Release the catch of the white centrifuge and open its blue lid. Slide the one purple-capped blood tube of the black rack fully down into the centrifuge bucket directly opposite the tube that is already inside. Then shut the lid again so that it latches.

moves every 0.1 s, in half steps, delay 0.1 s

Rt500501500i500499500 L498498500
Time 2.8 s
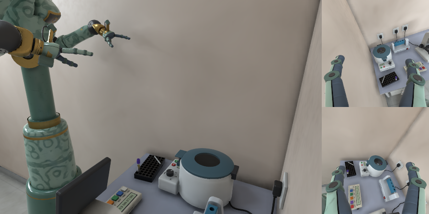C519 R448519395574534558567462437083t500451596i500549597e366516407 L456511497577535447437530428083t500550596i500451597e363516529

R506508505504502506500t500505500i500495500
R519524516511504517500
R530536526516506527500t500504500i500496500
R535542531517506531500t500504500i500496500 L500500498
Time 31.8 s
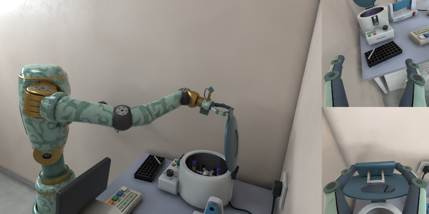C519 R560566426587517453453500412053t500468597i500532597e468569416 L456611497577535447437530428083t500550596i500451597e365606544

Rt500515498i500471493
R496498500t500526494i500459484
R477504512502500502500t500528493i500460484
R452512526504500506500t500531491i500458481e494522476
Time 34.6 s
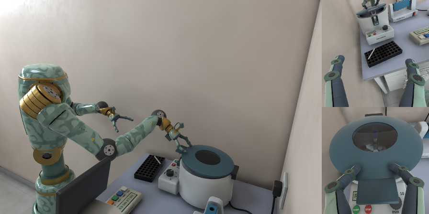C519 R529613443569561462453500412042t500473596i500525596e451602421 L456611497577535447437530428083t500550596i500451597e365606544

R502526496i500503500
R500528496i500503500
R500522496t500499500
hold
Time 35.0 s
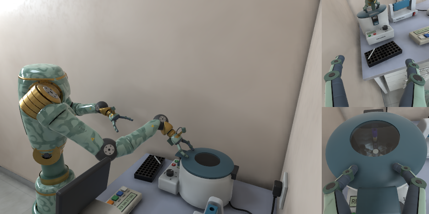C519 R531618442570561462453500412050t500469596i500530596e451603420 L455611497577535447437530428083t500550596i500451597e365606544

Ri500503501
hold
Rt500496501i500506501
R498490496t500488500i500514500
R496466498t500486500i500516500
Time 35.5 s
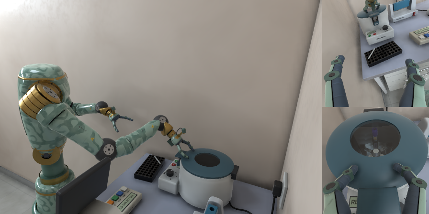C519 R531618442570561462453500412053t500468597i500531597e452602420 L456611497577535447437530428083t500550596i500451597e365606544

R483446508t500490499i500510499
R460442520t500499500i500500499
R434450532t500503500i500496500
R419460541e472524530
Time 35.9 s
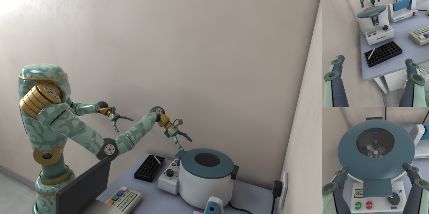C519 R525608445570561463453500412075t500457596i500543596e452602421 L456611497577535447437530428083t500550596i500451597e365606544

R423468541e464530547
R437474533e464526551
R459484518e475514534
hold
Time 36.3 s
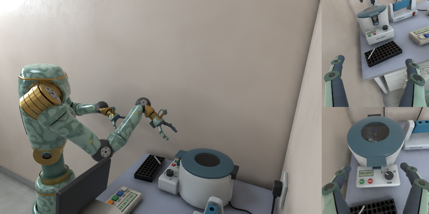C519 R511601453570561463453500412071t500459596i500541596e445608429 L456611497577535447437530428083t500550596i500451597e365606544

hold
R500500498
hold
hold
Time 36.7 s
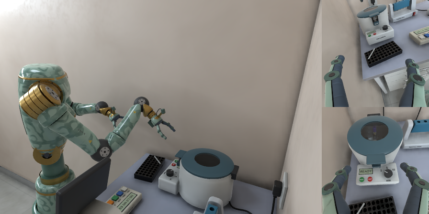C519 R510601453569561462453500412071t500459596i500541596e444608430 L456611497577535447437530428083t500550596i500451597e365606544

hold
hold
hold
hold
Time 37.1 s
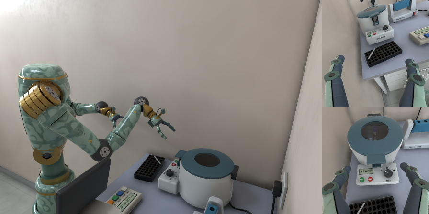C519 R510601453569561462453500412071t500459596i500541596e444608430 L456611497577535447437530428083t500550596i500451597e365606544

hold
hold
hold
hold
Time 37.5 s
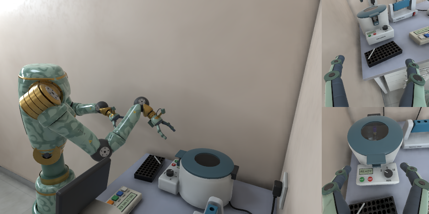C519 R510601453569561462453500412071t500459596i500541596e444608430 L456611497577535447437530428083t500550596i500451597e365606544

done
